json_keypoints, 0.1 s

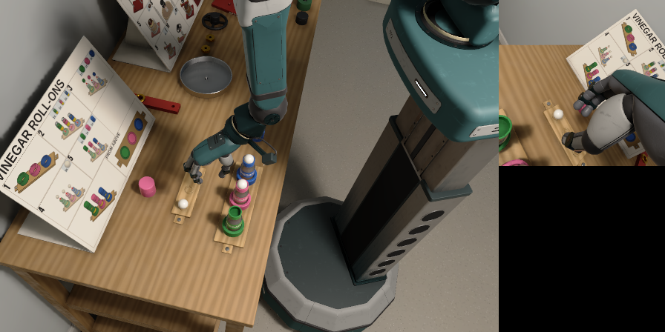R 486 7 149, 0 0 -100, 100 -2 0, 37, tips 15 21 124, 24 73 125, 6 73 125. Base. Camera 577 514 987, -18 -52 -84, -97 22 8
{"arm": {"points": [486.3, 6.6, 269.0, 458.0, 7.2, 148.9, 514.9, 6.0, 149.0], "thumb": [15.2, 20.9, 124.4], "index": [23.7, 72.9, 125.4], "middle": [6.1, 72.7, 124.9]}, "base": [0.0, 0.0, 0.000]}

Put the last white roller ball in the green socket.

{"arm": {"points": [530.2, 3.8, 240.9, 502.2, 4.6, 120.8, 558.6, 3.1, 120.9], "thumb": [15.3, 20.4, 124.1], "index": [23.7, 73.0, 125.3], "middle": [6.1, 72.6, 124.9]}, "base": [0.1, 0.0, 0.000]}
